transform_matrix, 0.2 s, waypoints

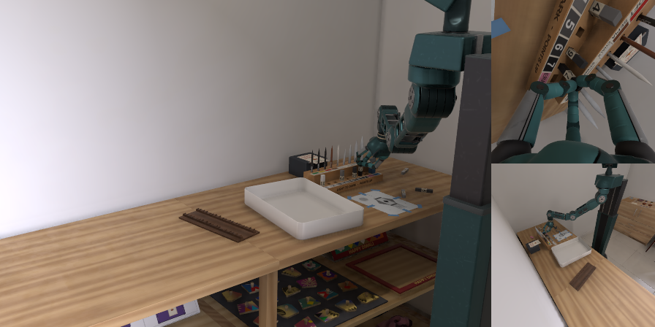R 613 -346 85, 68 -1 -73, 73 2 68, 3, tips 0 -2 147, 12 7 151, -11 6 152. Base. Camera -838 1275 747, 77 -56 -30, -58 -81 0
matrix: -0.009 0.732 0.681 0.613 1.000 0.021 -0.010 -0.346 -0.022 0.681 -0.732 0.085; gripper: 0.003; thumb: 0.000 -0.002 0.147; index: 0.012 0.007 0.151; middle: -0.011 0.006 0.152
base: 0.000 0.000 0.000

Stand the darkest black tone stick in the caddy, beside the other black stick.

matrix: -0.008 0.732 0.681 0.613 1.000 0.021 -0.010 -0.346 -0.021 0.680 -0.732 0.079; gripper: 0.000; thumb: 0.000 -0.002 0.146; index: -0.009 0.000 0.139; middle: 0.011 -0.001 0.139
